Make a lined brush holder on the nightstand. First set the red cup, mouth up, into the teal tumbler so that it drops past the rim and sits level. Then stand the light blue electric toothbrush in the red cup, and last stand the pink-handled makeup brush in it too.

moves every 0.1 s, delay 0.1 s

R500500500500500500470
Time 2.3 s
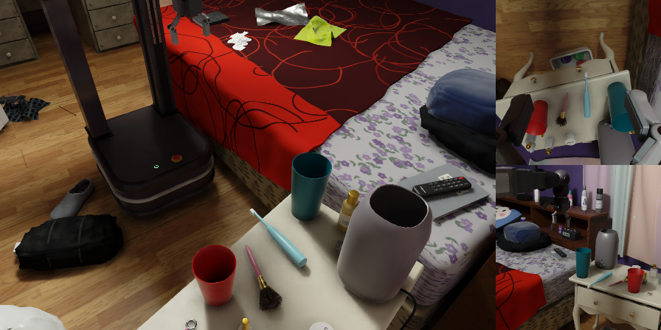C543 R465588455500600500583500556070e452539477

R501500496499504499500
R503500489497511498500
R505500478496520495500
R508499469494529493500
R509498463493535491500
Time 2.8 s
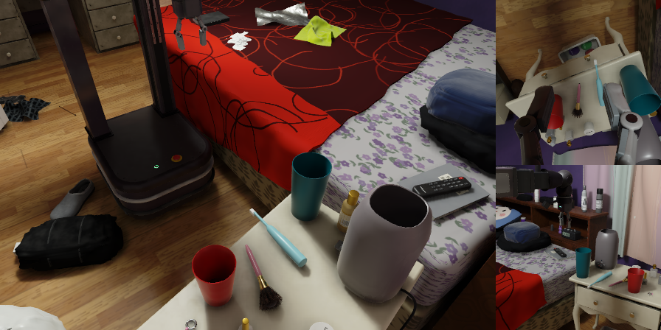C543 R467587447505600493595497531040e452539472

R509497462493536490500
R509496462494536488500
R509495462495536487500
R509495462496535486500
R509494462496535485500
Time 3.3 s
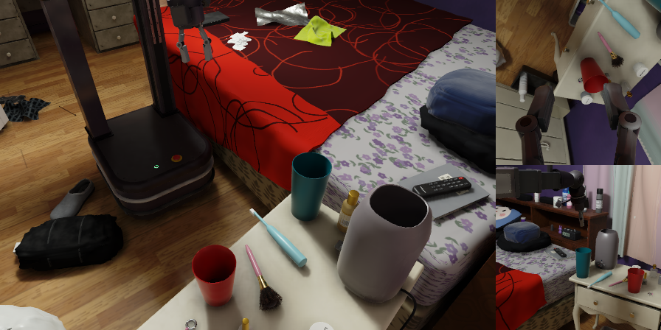C543 R472585426516596476592476468040e452539460

R509493462496535483500
R509492463497534482500
R509491463498533481500
R509490462499532480500
R509489461499532479500
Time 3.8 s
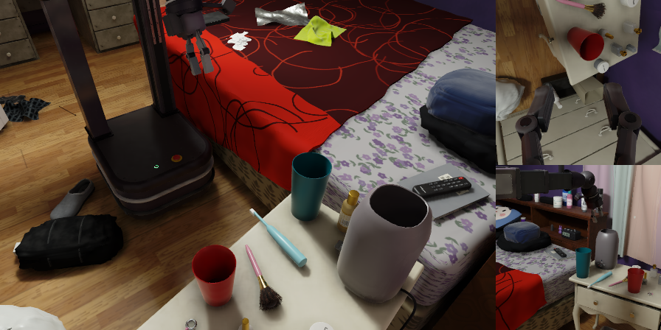C543 R476581406526587458543450425040e453539449

R509488462500531478500
R510488462501530477500
R509487462501529476500
R509487462501529475500
R509486462501528473500
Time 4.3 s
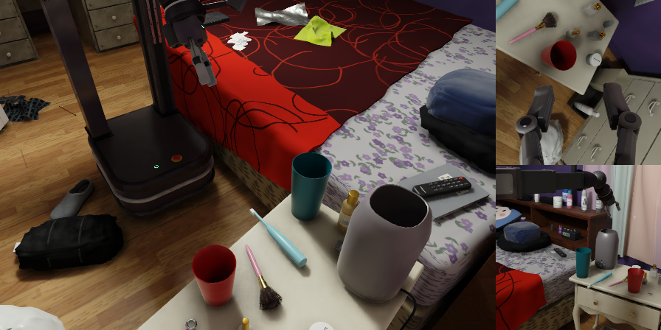C543 R481575385533574442474447419040e455539436

R509485461502526472500
R509484462502525472500
R509484464502523472500
R508485467502520474500
R506488473502516478500
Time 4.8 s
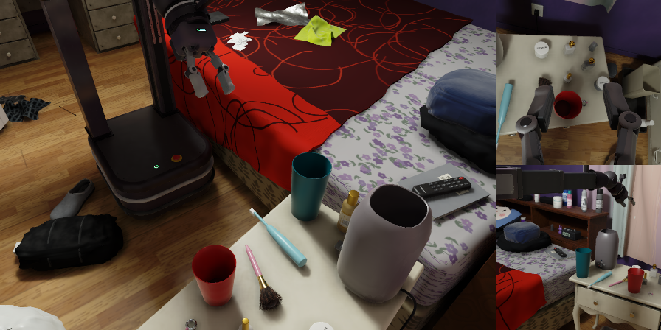C543 R486567365538558428422478441040e458539423

R504491480502512483500
R503494488501507489500
R501497495
hold
hold
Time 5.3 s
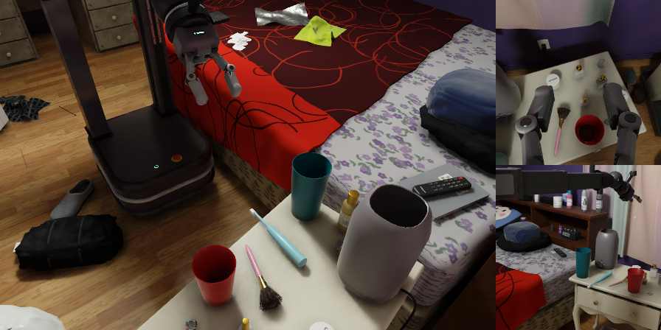C543 R487565359539553424413493451040e459539419

hold
R500501500
R500503500
R500507500e500507500
R500512500e500511500
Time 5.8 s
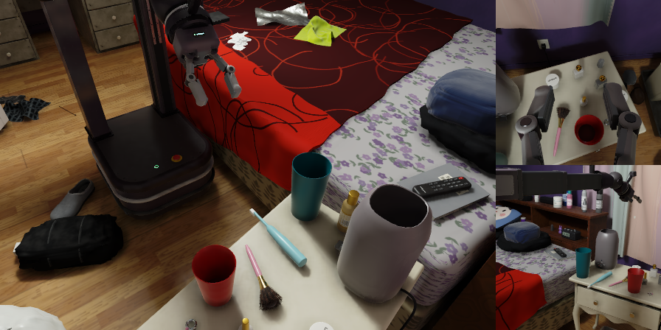C543 R487566359539553424413493450040e459540419

R500516500e500515500
R500519500e500518500
R500522500e500521500
R500525500e501522499
R500528500e501522498
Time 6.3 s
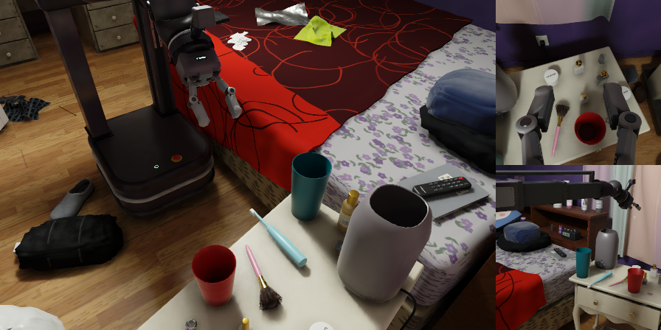C543 R487577359539553425413493450040e459551419

R500528500e501522498
R500527500e501522499
R500526500e501522499
R500526500e501522499
R500526500e500522499
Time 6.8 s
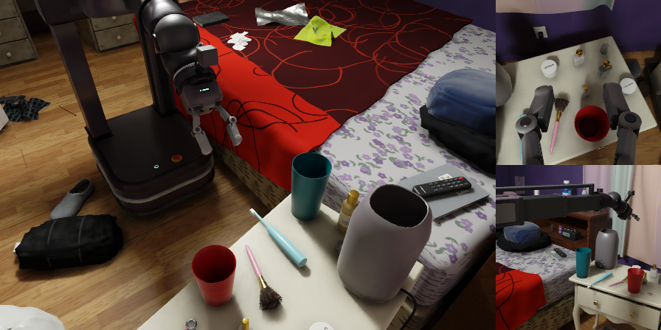C543 R487590359538554425414493450040e459563419

R500526500e500522500
R500525500e500522500
R500526500e500522500
R500526500e501522499
R500526500e501522499
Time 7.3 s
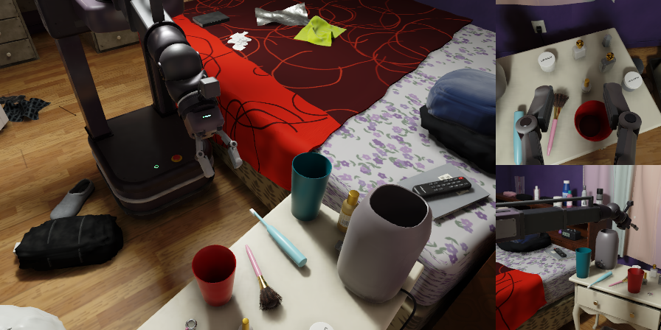C543 R487602359538554425414493450040e459576419

R500526500e500522499
R500526500e501522499
R500527500e501522499
R500527500e500522499
R500526500e500522499
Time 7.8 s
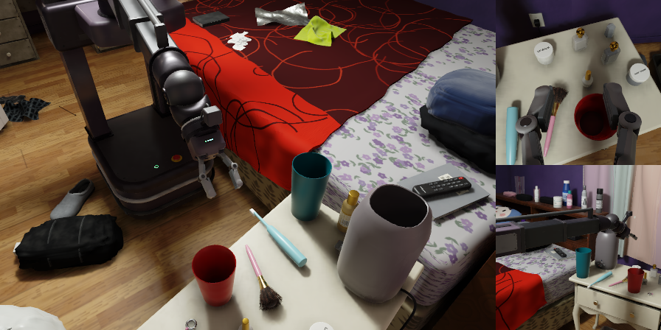C543 R487615359538555425414493450040e459588419

R500526500e500522500
R500525500e500522500
R500526500e500522499
R500525500e500522500
R500525500e500522500
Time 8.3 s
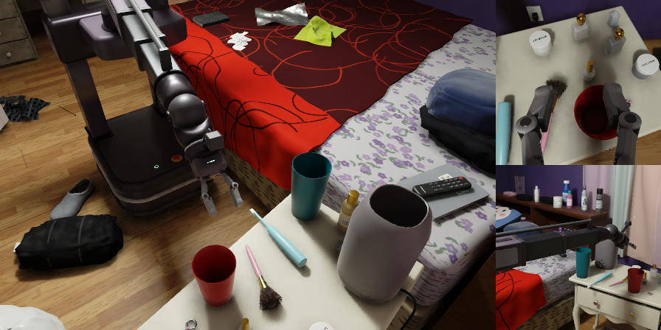C543 R487627359538554425414493450040e459601419

R500527500e500522499
R500526500e500522499
R500526500e500522499
R500525500e500522500
R500525500e500522500
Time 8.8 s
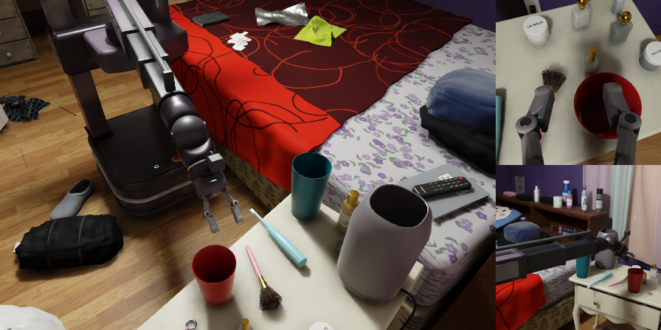C543 R487640359538554425414493450040e459613419

R500523500e500522500
R500520500e499522501
R500515500e500517501
R500510500e500510500
R500505500e500504500
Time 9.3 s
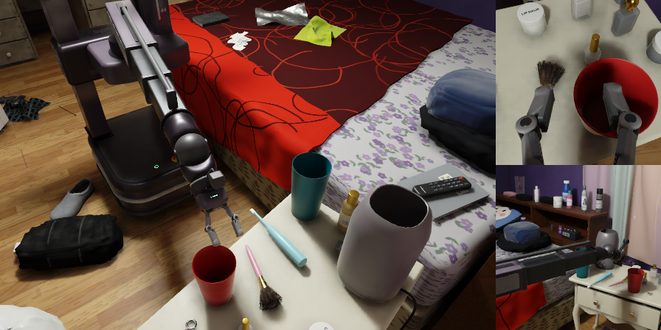C543 R487649359539553424413493450040e459623419

hold
hold
R500504499503500502500
R501509498506499503500
R502513496508498505500
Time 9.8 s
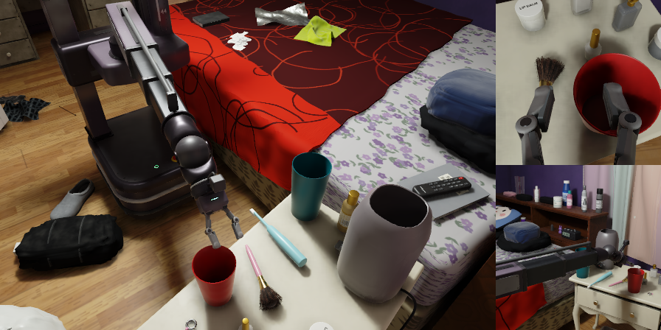C543 R487651359538557427414493450040e460624418

R503515496509497506500
R503514496509497506500
R502512496508498505500
R501509497507499504500
R501507497505499503500
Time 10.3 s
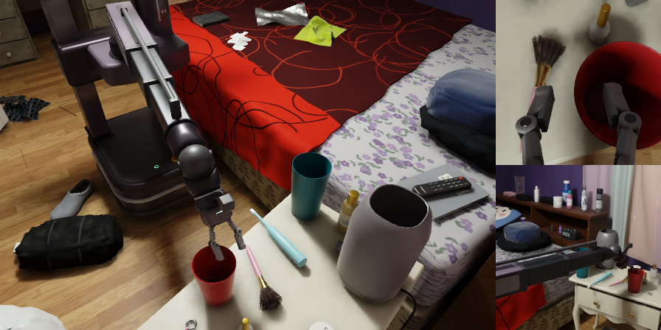C543 R488658357535570438417493445040e462624410

hold
R501501500
hold
R500500500500500500460
hold
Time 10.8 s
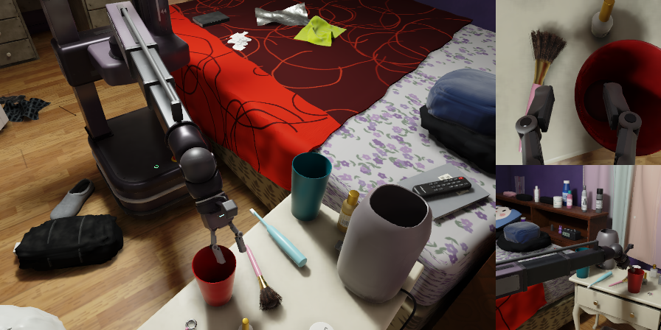C543 R489659356534572440417493444039e463624409

hold
hold
hold
hold
hold
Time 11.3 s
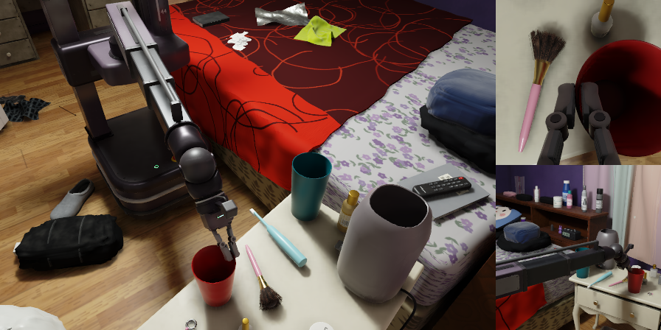C543 R489659356534572440417493444004e463624409

hold
hold
hold
R500498500
R500494500e500494499
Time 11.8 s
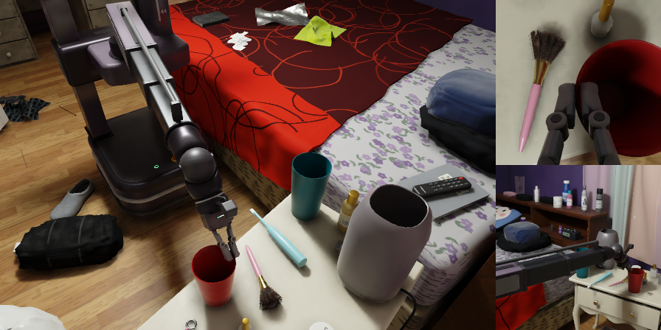C543 R489659356534572440417493444004e463624409

R500489500e500488499
R500483500e500483500
R500477500e499480500
R500472500e499478502
R500471500e498478502
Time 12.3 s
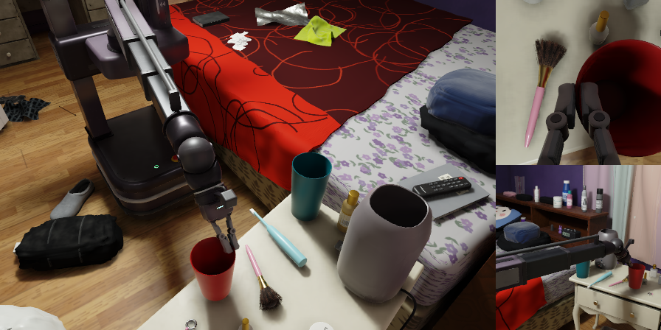C543 R489649356535571439417493445004e463614409

R500472500e499478501
R500474500e499478500
R500473500e499478500
R500474500e500478500
R500474500e500478500
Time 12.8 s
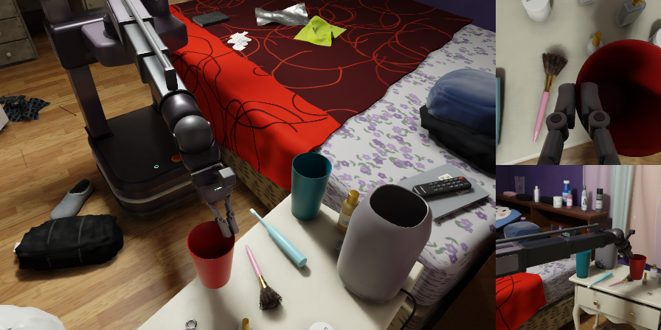C543 R489636356535571438417493445004e463602410

R500474500e500478500
R500474500e500478500
R500473500e499478500
R500474500e500478500
R500474500e499478500
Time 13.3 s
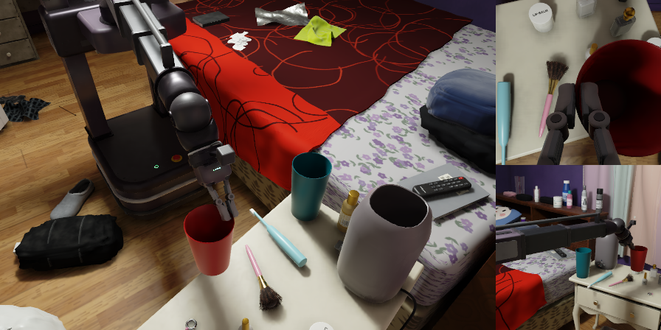C543 R489624356535571438417493445004e463589410

R500475500e500478499
R500477500e500478499
R500481500e501479497
R500488500e501486498
R500495500e500495499
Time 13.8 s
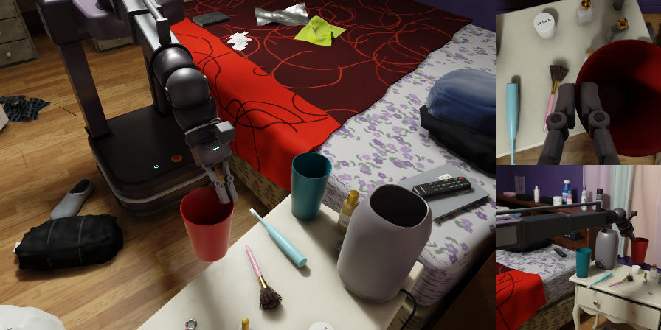C543 R489614356534572440417493444004e463578409

hold
hold
R507500508500498500500
R515500518500496500500
R525500531500495500500
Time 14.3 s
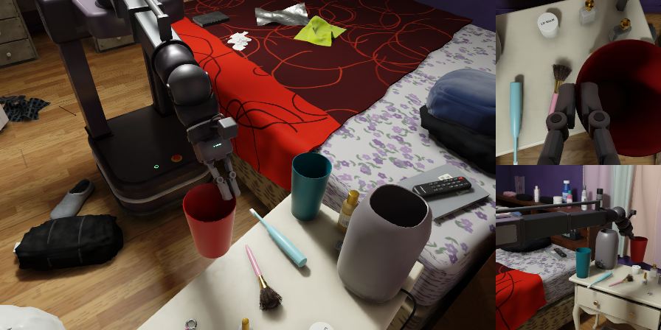C543 R492613360536572441419493442004e465578412

R532500540501493500500
R536500544500492500500
R537499544500492500500
R536500543500492499500
R536500543501492499500
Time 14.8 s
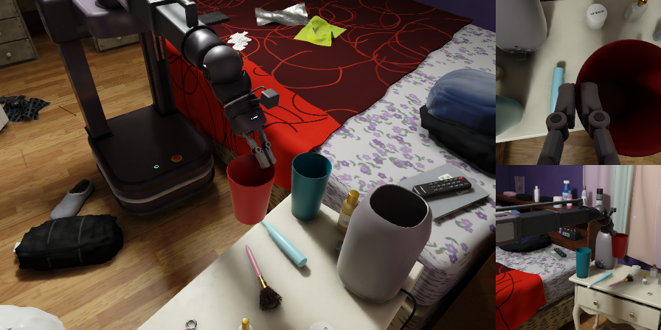C543 R510613382544572446427493432004e477578431

R536500544501492500500
R536500544500491500500
R536499544500491500500
R535499543500491499500
R532499540501492499500
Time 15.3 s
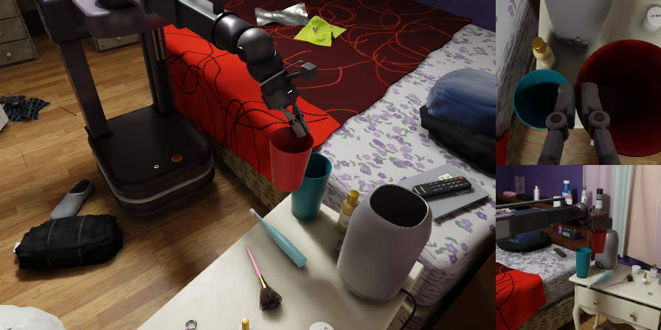C543 R530613406552572454439493421004e490578449

R529500535501493500500
R523500527500494500500
R516499519500496500500
R508499510
R503500503
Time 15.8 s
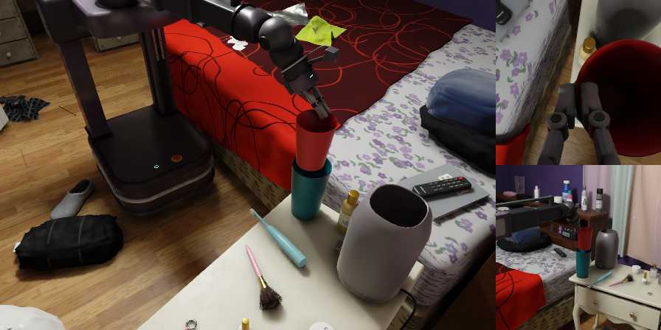C543 R541613419556572459446494416004e498578458

hold
R500500500
hold
hold
R500502500
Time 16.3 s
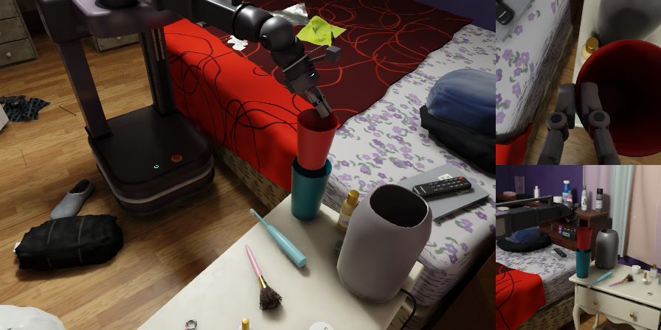C543 R541613419556572459446494416004e498578458

R500507500e499508500
R500515500e499515500
R500522500e500520499
R500527500e501523498
R500528500e502523498
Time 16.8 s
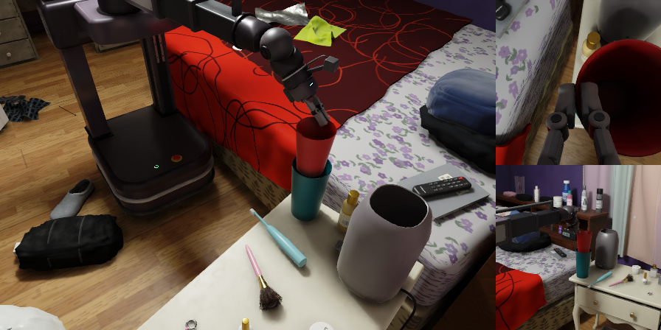C543 R541622419555572459446494416004e498586458

R500527500e501522499
R500527500e501522499
R500526500e500522499
R500525500e500522500
R500525500e500522500
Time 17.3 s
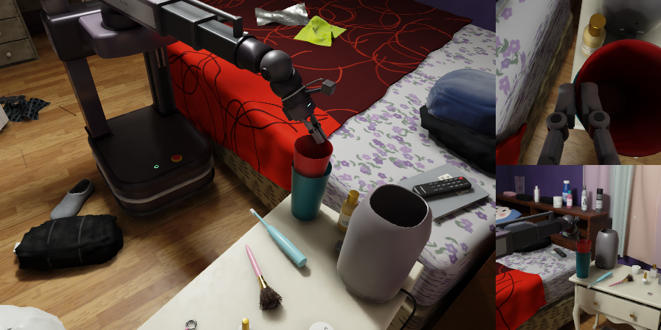C543 R541635419555573459446494416004e498599458

R500522500e499522500
R500516500e498519501
R499507500e498509501
hold
R500499500
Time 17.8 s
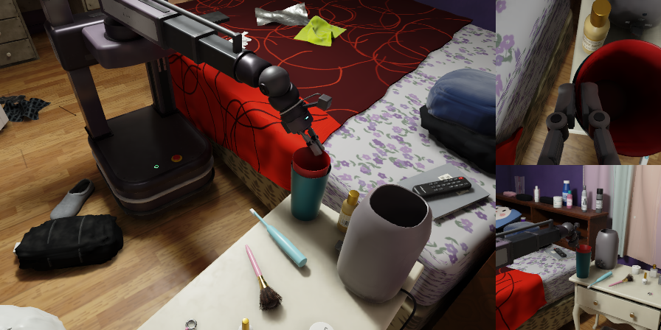C543 R541641419556572459446494416004e498606458

hold
hold
R500500500500500500516
hold
hold
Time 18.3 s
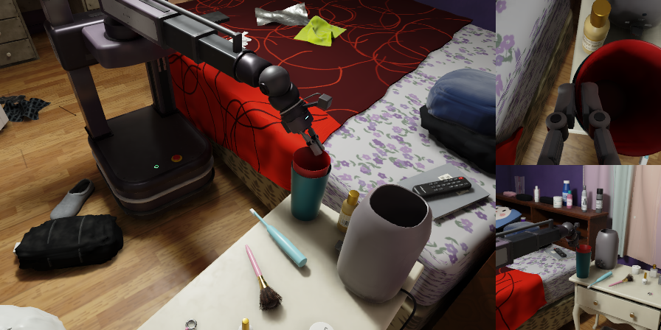C543 R541641419556572459446494416012e498606458

hold
hold
hold
R495495500497501497500
R489489498494503493500
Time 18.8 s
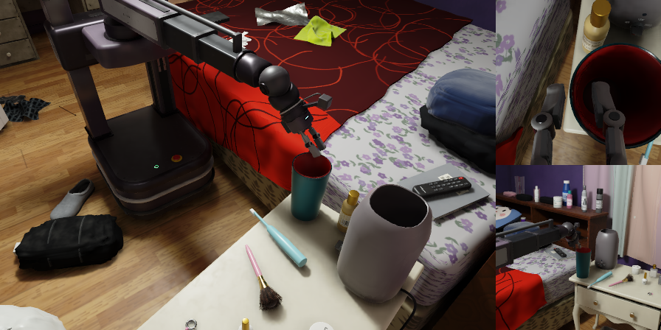C543 R540640419557570457445493416022e497606459

R478485491493506491500
R468484482494509490500
R460486472496511490500
R455489465497511491520
R456493464499510493500
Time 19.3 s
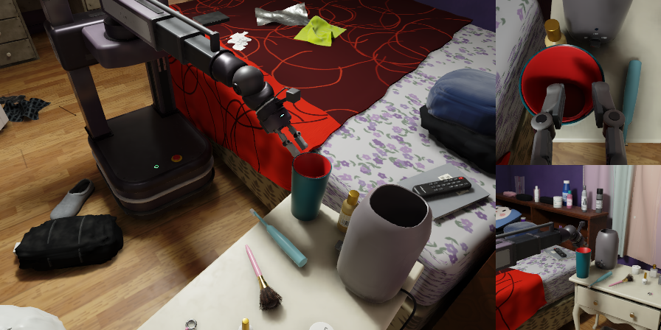C543 R522633408559556442432496427022e479606457

R460495468500509496500
R469497476500507498500
R477499483500505499500
R488500491
hold
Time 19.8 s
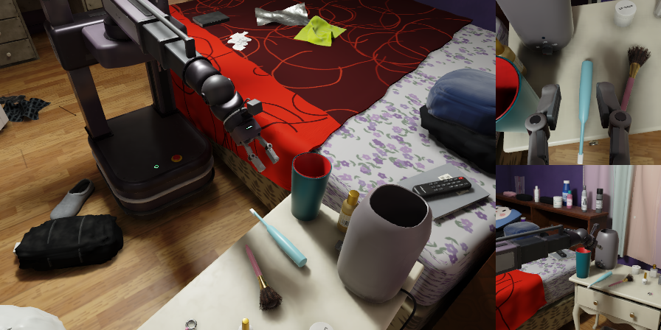C543 R507632396555553436424500435041e468606449

hold
hold
hold
hold
R500502500
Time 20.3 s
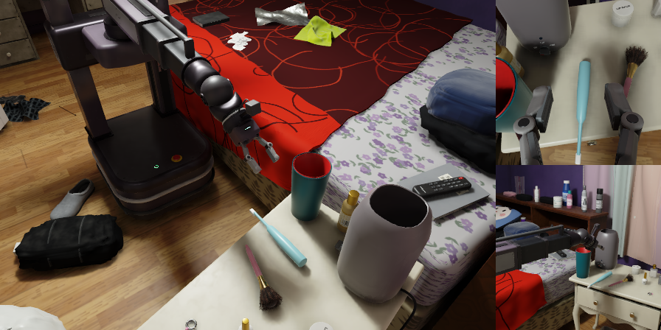C543 R507632396555553436424500435042e468606449

R500506500e500506501
R500512500e500512500
R500518500e500518500
R500523500e501521500
R500528500e502522499
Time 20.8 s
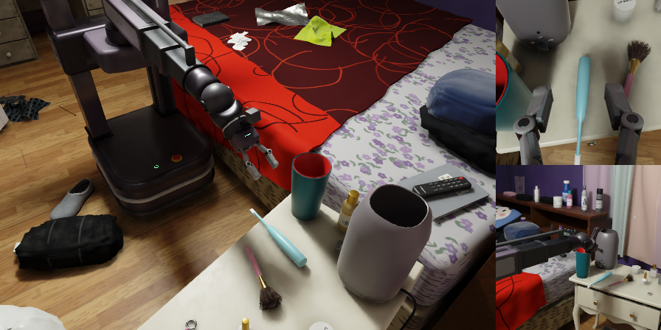C543 R507639396555553436424500435042e468613449

R500529500e502523499
R500528500e501522499
R500526500e501522500
R500526500e501522500
R500525500e500522500
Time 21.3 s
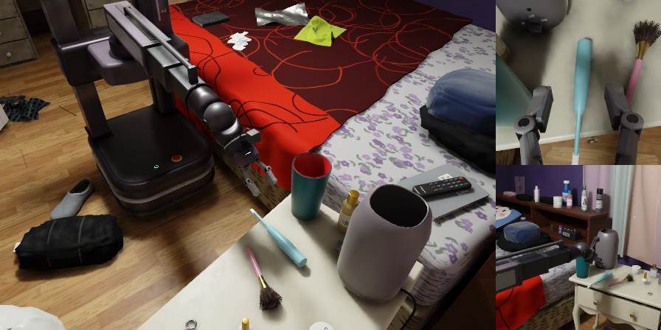C543 R507653396554555436424500435042e469626449

R500526500e501522500
R500525500e500522500
R500526500e501522500
R500525500e500522500
R500525500e500522500
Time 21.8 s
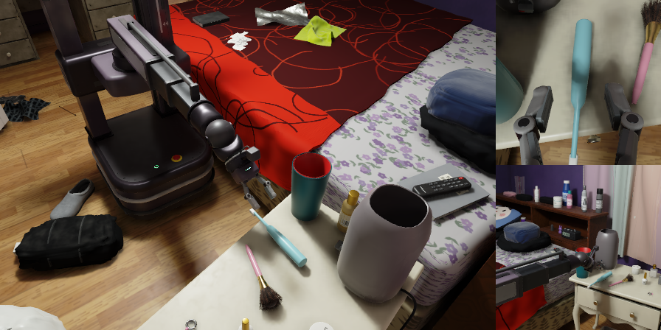C543 R507665396555555436424500435042e469638449

R500525500e500522500
R500522500e500522501
R500516500e499519502
R500509500e499510501
hold
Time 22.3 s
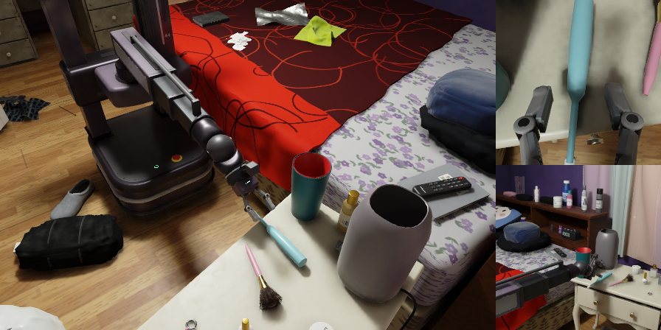C543 R507675396555553436424500435042e468649449

R500499500
hold
hold
R503504498503500502500
R505509495505500504500
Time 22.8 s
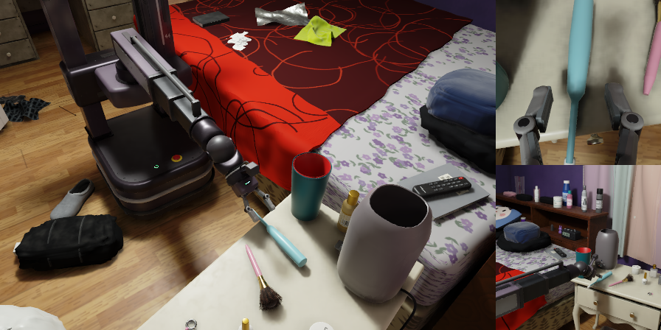C543 R508675396555554436424500435042e469649449

R508513493507500506500
R508515493509501507500
R507515494509501507500
R505512495508501507500
R504509497506501505500
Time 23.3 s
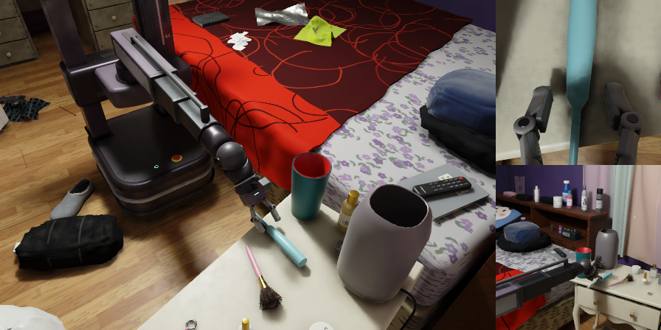C543 R511682392547569445423500436042e476648441

R502507498504500504500
R501504499
hold
hold
R500500499500500500460
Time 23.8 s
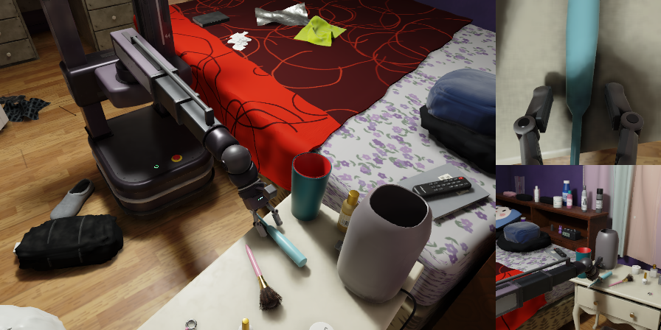C543 R512684392544573447423500436042e478648439

R500500499500500500460
R500500500500500500460
R500500500500500500463
R500500500
hold
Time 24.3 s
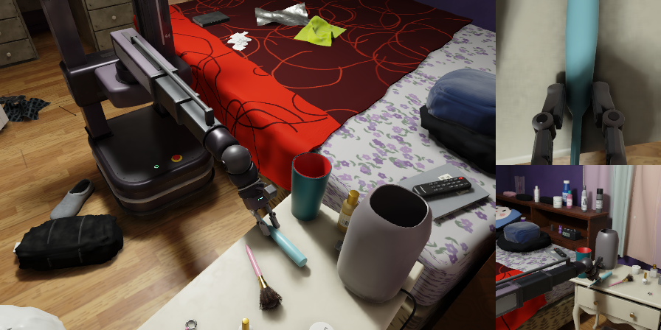C543 R512684392544573447423500436021e478648439

hold
hold
R500499500
R500496500
R500491500e500492500
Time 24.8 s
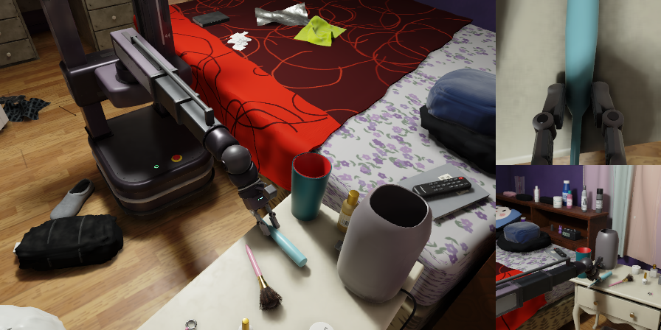C543 R512683392544573447423500436021e478648439

R500486500e500487501
R500482500e500483501
R500478500e499480501
R500475500e499478502
R500472500e498478503
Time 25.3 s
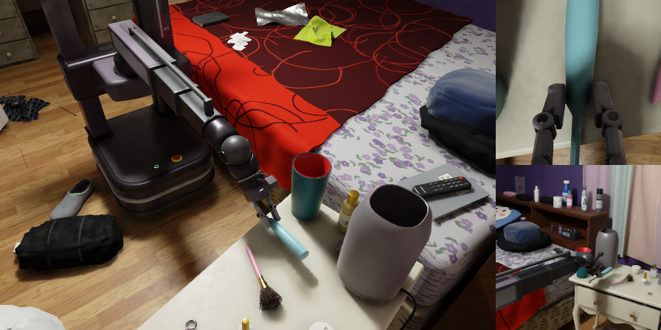C543 R512674392544573447423500436021e478638439

R500471500e498478503
R500472500e498478502
R500472500e499478502
R500473500e499478501
R499473500e499478501
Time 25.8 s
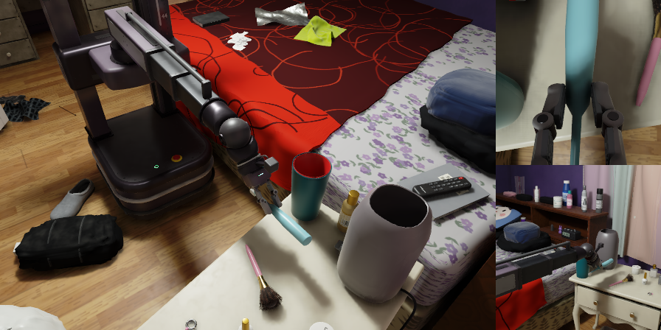C543 R512660392545571446423500436021e478626440

R500474500e499478501
R500473500e500478501
R500473500e500478501
R500473500e499478501
R500473500e499478501
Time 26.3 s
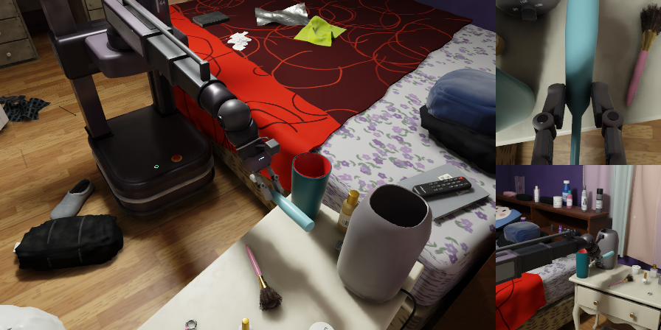C543 R512648392545571446423500436021e478613440

R500473501e499478501
R500474501e499478501
R500472500e499478501
R500473500e499478501
R500472500e499478501
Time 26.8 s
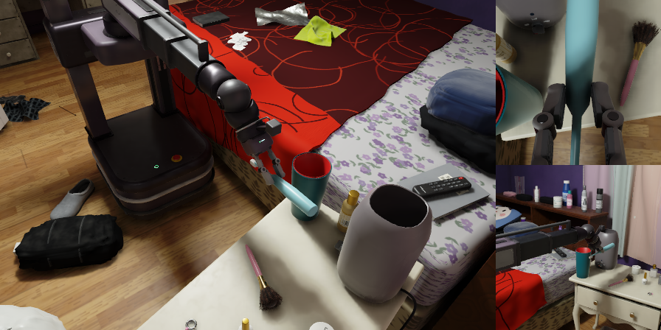C543 R512635392545571446423500436021e478601440

R500472500e499478501
R500473500e499478501
R500473500e499478501
R500473500e500478500
R500473500e499478501
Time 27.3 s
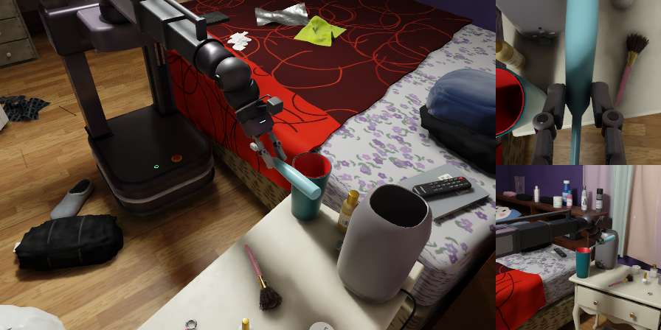C543 R512623392545571446423500436021e478588440

R500474500e500478500
R500477500e500478499
R500482500e501480499
R500487500e500487499
R500493500e500494500
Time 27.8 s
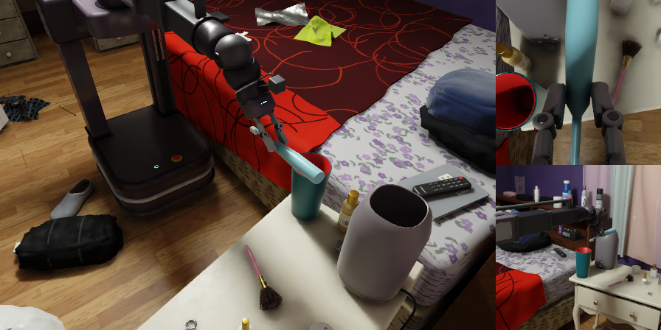C543 R512613392544573448423500436021e478577439

hold
hold
R501500501496495503500
R502499502492489507500
R504499503488482513500
